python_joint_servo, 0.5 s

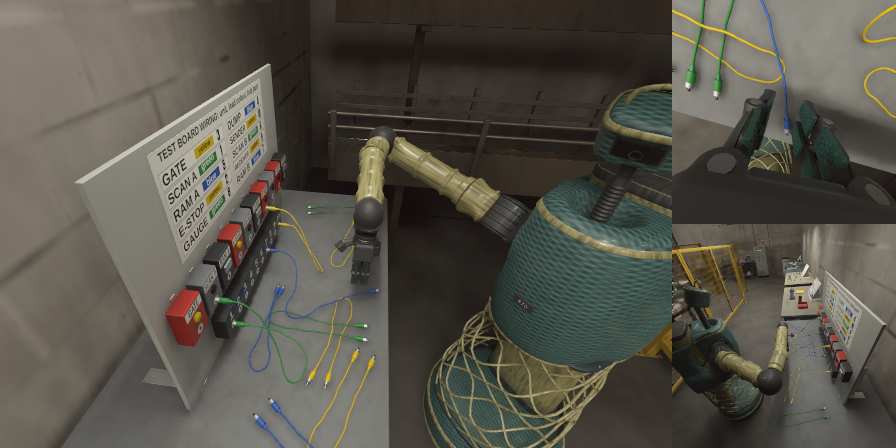R joints 127 68 61 129 -78 -86 -92, 560 -310 103, 4 -2 -100, -50 -86 0, 34. Torso joints 487. Base. Camera 969 321 831, -37 -72 -58, -90 44 2
arm.servo_j([2.218, 1.178, 1.062, 2.250, -1.370, -1.500, -1.610])
arm.gripper.move(0.034)
torso.move(0.487)
base.move(0.000, 0.000, 0.000)

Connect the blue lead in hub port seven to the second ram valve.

arm.servo_j([2.172, 1.234, 1.046, 2.352, -1.445, -1.460, -1.872])
